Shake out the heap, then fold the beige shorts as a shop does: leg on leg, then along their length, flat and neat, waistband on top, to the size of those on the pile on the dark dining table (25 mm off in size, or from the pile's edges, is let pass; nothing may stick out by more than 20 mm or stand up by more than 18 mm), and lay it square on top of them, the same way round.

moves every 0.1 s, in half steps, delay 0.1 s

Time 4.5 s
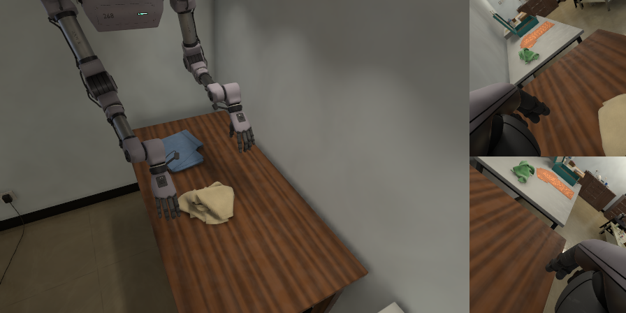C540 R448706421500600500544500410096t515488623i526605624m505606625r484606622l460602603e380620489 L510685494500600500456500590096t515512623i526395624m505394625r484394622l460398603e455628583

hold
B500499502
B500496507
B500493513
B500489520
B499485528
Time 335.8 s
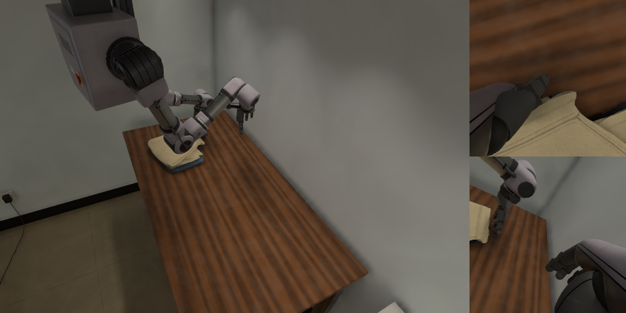C540 R514677517500600496497504600096t516488623i526606624m505606625r484606622l460602603e453658461 L448732575447562441459421454028t556396574i530359600m505347602r480356598l456377585e411649541

L473500539
L470500538
L470500535i501495494
L471500533
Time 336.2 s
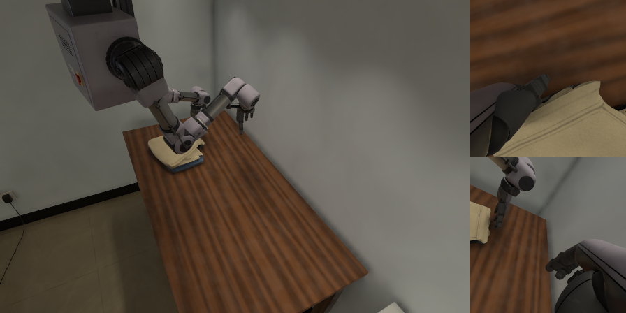C540 R514677517500600496497504600096t516488623i526606624m505606625r484606622l460602603e453658461 L443732583447562441459421454026t556396574i530362604m505347602r480356598l456377585e409649547

L471500528
L471500521
L471500511i500501500
L475500502
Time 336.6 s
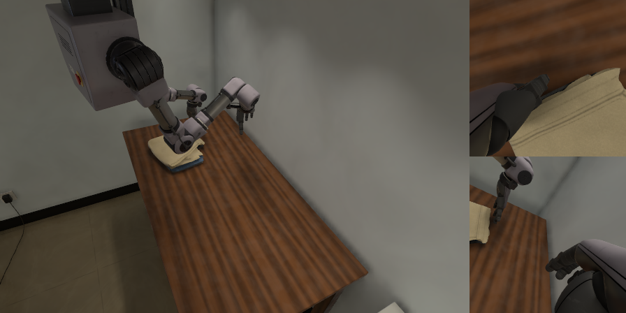C540 R514677517500600496497504600096t516488623i526606624m505606625r484606622l460602603e453658461 L436732589448562441459421454028t556396574i530360601m505347602r480356598l456377585e404650550

L485500498i500497496
hold
hold
L501500502
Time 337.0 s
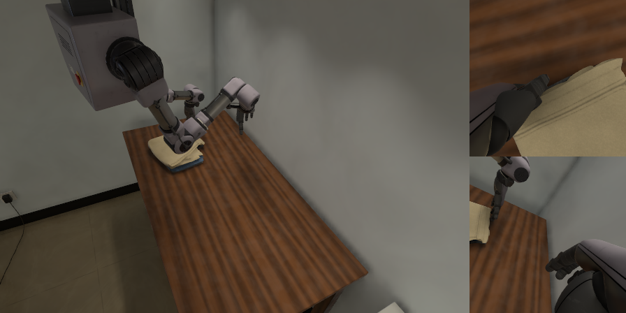C540 R514677517500600496497504600096t516488623i526606624m505606625r484606622l460602603e453658461 L434732589448562441459421454028t556396574i530360601m505347602r480356598l456377585e401652549

hold
hold
L499500498i500501500
L496500498i500497496
L495500496
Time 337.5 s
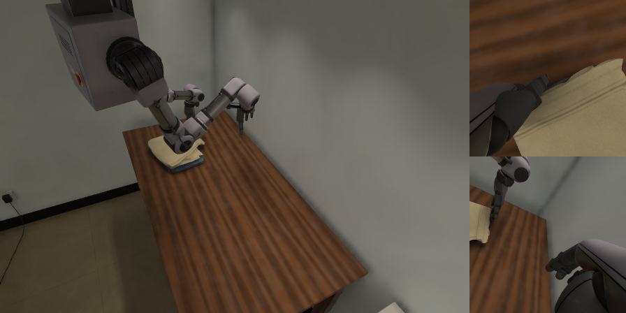C540 R514677517500600496497504600096t516488623i526606624m505606625r484606622l460602603e453658461 L434732589447562441459421454027t556396574i530361602m505347602r480356598l456377585e401652549

L495500496
L494500494
L494500494
L494500494i500501500
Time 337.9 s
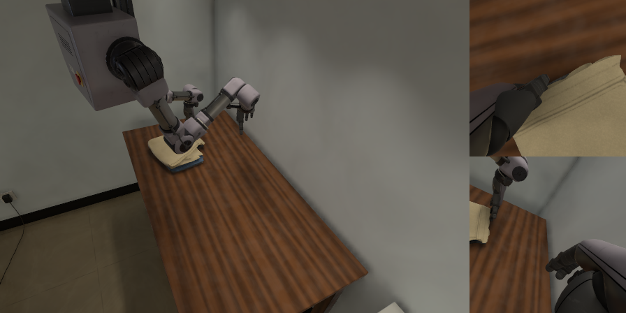C540 R514677517500600496497504600096t516488623i526606624m505606625r484606622l460602603e453658461 L432732588448562442459421454028t556396574i530360601m505347602r480356598l456377585e400653548

L494500494i500497496
L494500494
L496500498
hold
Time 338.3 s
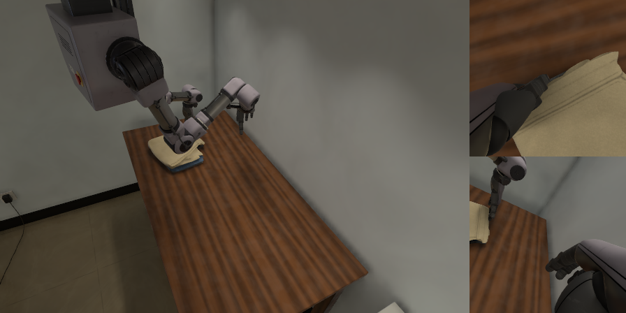C540 R514677517500600496497504600096t516488623i526606624m505606625r484606622l460602603e453658461 L431732587447562441459421454028t556396574i530359600m505347602r480355598l456377585e398654547

hold
Li500501500
hold
Li500497496
L504500502i501495493
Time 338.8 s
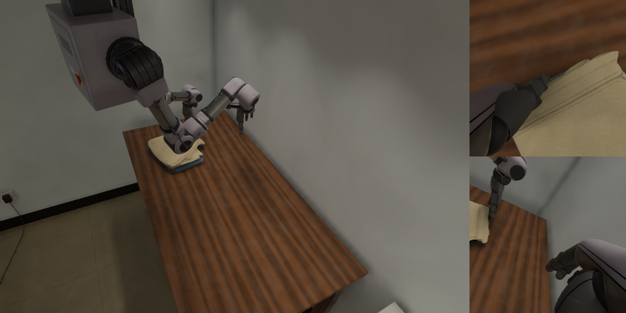C540 R514677517500600496497504600096t516488623i526606624m505606625r484606622l460602603e453658461 L431732587448562441459421454027t556396574i530361603m505347602r480355598l456377585e398654547

L514496507i501494492
L527488513i500496495
L531474516500498500500i500501500
L529458512i500501500
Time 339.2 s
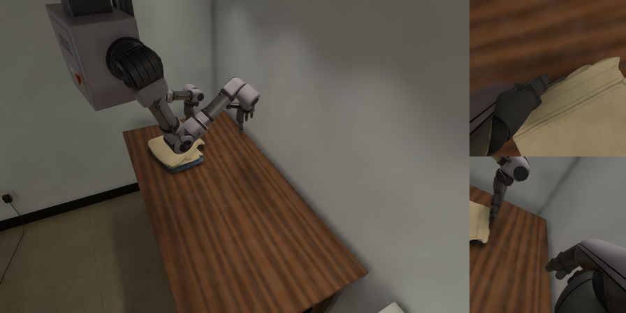C540 R514677517500600496497504600096t516488623i526606624m505606625r484606622l460602603e453658461 L434731588447562441459421454028t556396574i530358599m505347602r480356598l456377585e401652549

L522446505i500501500
L518438498500502500500i501495494
L512436492503504498500i501495494
L507436488506508494500
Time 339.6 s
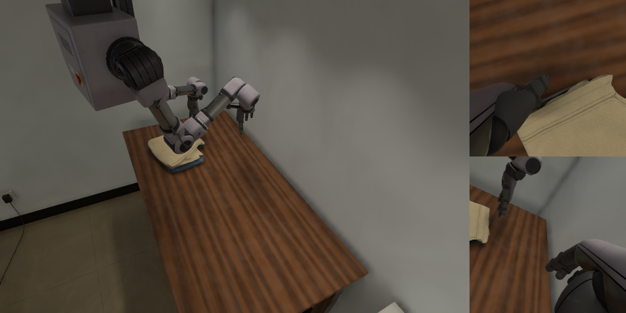C540 R514677517500600496496504600096t516488623i526606624m505606625r484606622l460602603e453658461 L439720590448562441459422454027t556396574i530362603m505347602r480356598l456377585e403651548

L506438484506510491500
L505440482507510493500
L507438481509512492500
L506442480508512490500
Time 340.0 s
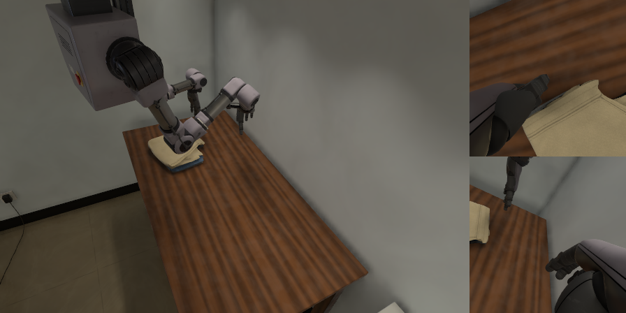C540 R514677517500600496496504600096t516488623i526606624m505606625r484606622l460602603e453658461 L441707587448568449451427452028t556396574i530360601m505347602r480356598l456377585e400655542

L505452482507510493500
L501468487505506497500
L503482493
hold
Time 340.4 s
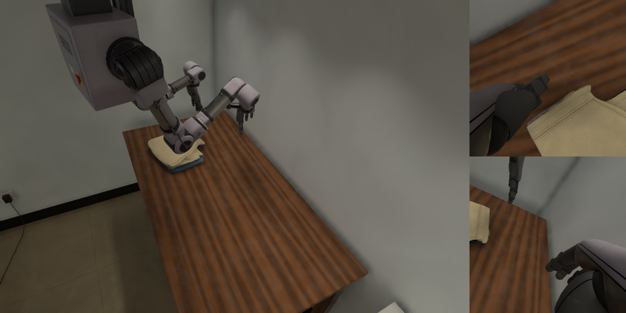C540 R514677517500600496497504600096t516488623i526606624m505606625r484606622l460602603e453658461 L442697584449574457444433451028t556396574i530360601m505347602r480356598l456377585e400657535

L500500500
hold
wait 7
Li500501500
Li500497496
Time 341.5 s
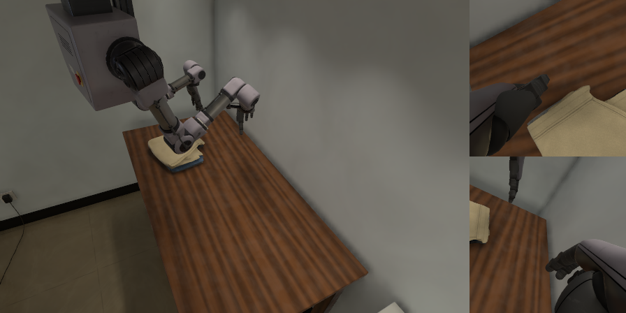C540 R514677517500600496497504600096t516488623i526606624m505606625r484606622l460602603e453658461 L442696583449574457444433452028t556396574i530360601m505347602r480356598l456377585e400656535

hold
hold
hold
hold
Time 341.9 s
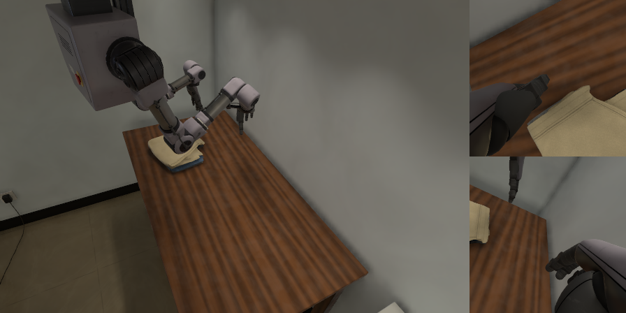C540 R514677517500600496497504600096t516488623i526606624m505606625r484606622l460602603e453658461 L442696583449574457444433452028t556396574i530360601m505347602r480356598l456377585e400656535

hold
Li500501500
R500496500 L500496500i500497496
R500486500e500486500 L500486500e498486501
R500472500e500470500 L500472500e498470501
R500460500e500460500 L501460502e498460501
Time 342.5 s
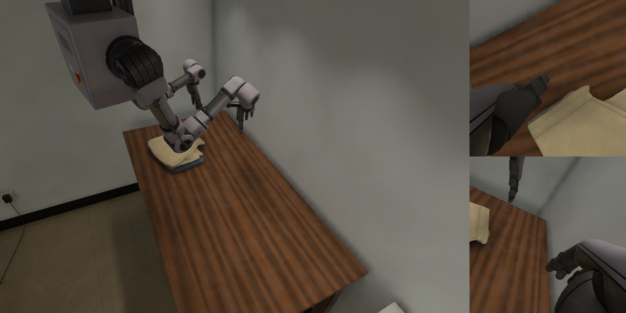C540 R514675517500600496497504600096t516488623i526606624m505606625r484606622l460602603e453657461 L442694583449574457444433452028t556396574i530360601m505347602r480356598l456377585e400655535

R500448500e502456503 L500448500i500501500e501456502
R500448500e502456503 L500448500i500497496e501456502
R500454500e501458502 L500454500e501458502
R500458500e500458500 L500460500e499458503
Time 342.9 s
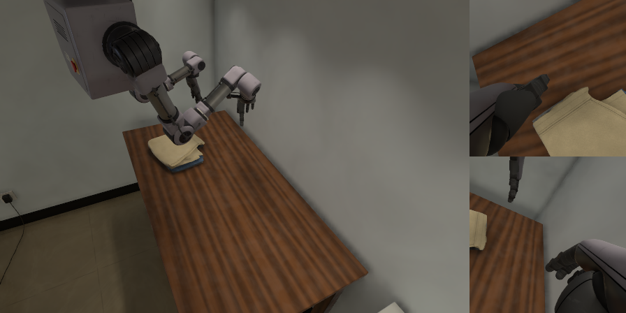C540 R514663517500600496496504600096t516488623i526606624m505606625r484606622l460602603e453646461 L442682583449574457444433452028t556396574i530360601m505347602r480356598l456377585e400644535

R500458500e500456500 L500460500e498456501
R501458502e500456500 L500458500e498456501
R500458500e500458500 L500458500i500501500e498458501
R500458500e500458500 L500458500i500497497e500458500
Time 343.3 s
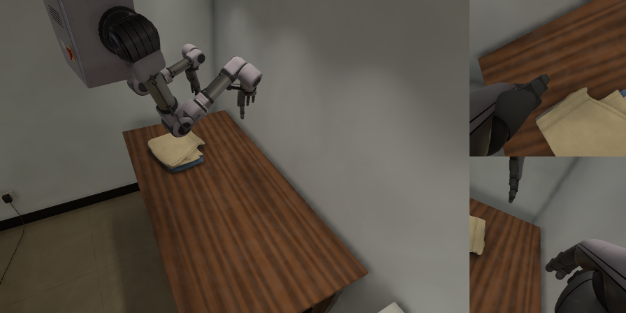C540 R514655517500600496496504600096t516488623i526606624m505606625r484606622l460602603e453639461 L442674583449574457444433452028t556396574i530359600m505347602r480356598l456377585e400637535

R500460500e499458498 L500458500e498458501
R500468500e498460497 L500468500e497458499
R500480500e497468495 L500480500i500500499e497468499
Li500500499
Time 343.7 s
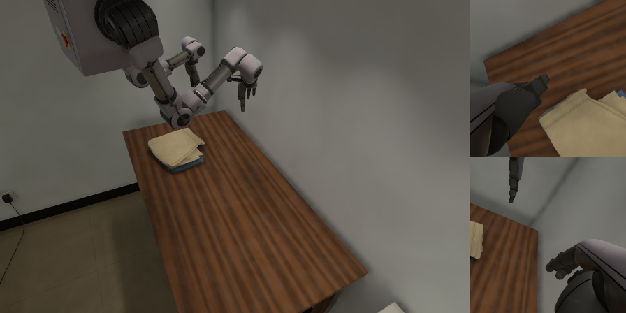C540 R515647517500600496497504600096t516488623i526606624m505606625r484606622l460602603e453628461 L442666584449574457444433452029t556396574i530358599m505347602r480356598l456377585e400627535

R499500498
Li500497496
hold
hold
hold
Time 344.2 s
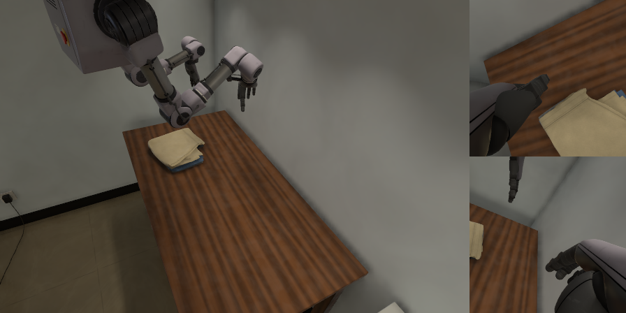C540 R514647517500600496497504600096t516488623i526606624m505606625r484606622l460602603e453628461 L442666583449574457444433452028t556396574i530360601m505347602r480356598l456377585e400626535

Lt510507504i500502502m500502503
Lt522532520i498513512m500513512r501505506l500501501
Lt514562538i497522517m500523517r502517515l501506507
Lt481585546i497529518m500537519r502523518l503513513
Lt447584532m500532512r503529517l503515513
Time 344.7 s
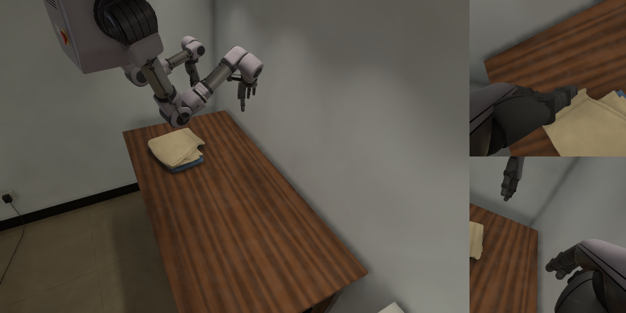C540 R514647517500600496497504600096t516488623i526606624m505606625r484606622l460602603e453628461 L442666583449574457444433452061t572453611i527382618m505371619r482371612l457383592e400626535

Lt446558513i499513506m500522506r502520509
Lt468531499m500510502r501514505
Lt487513497l501503503
Lt493505498
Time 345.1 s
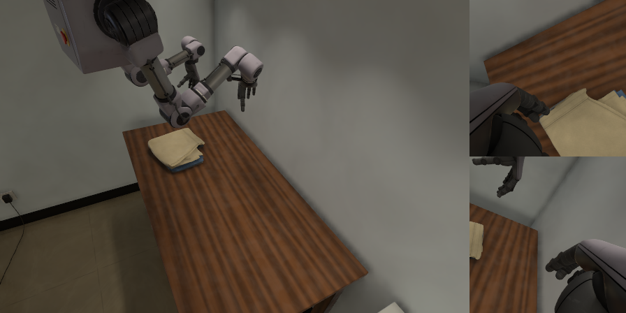C540 R514647517500600496497504600096t516488623i526606624m505606625r484606622l460602603e453628461 L442666583449574457444433452096t521509624i526394624m505393625r484392621l459394601e400626535

Ll501503502
hold
hold
hold
